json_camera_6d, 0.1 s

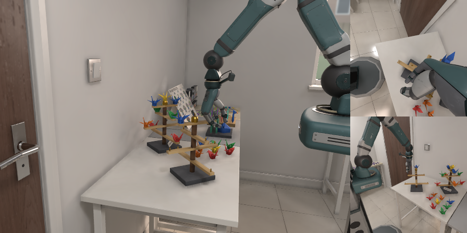R 178 23 1025, 58 74 34, -77 64 -8, 6, tips 15 32 124, 16 62 125, 7 44 74. Base. Camera 506, 3 -97 -23
{"arm": {"position": [0.178, 0.023, 1.025], "rotation": [0.273, 0.211, -0.939, -0.766, 0.638, -0.080], "gripper": 0.006, "thumb": [0.015, 0.032, 0.124], "index": [0.016, 0.062, 0.125], "middle": [0.007, 0.044, 0.074]}, "base": [0.000, 0.000, 0.000]}

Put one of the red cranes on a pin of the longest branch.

{"arm": {"position": [0.199, 0.032, 1.035], "rotation": [-0.038, 0.220, -0.975, -0.794, 0.585, 0.163], "gripper": 0.006, "thumb": [0.015, 0.032, 0.124], "index": [0.015, 0.061, 0.125], "middle": [0.007, 0.044, 0.073]}, "base": [0.000, 0.000, 0.000]}
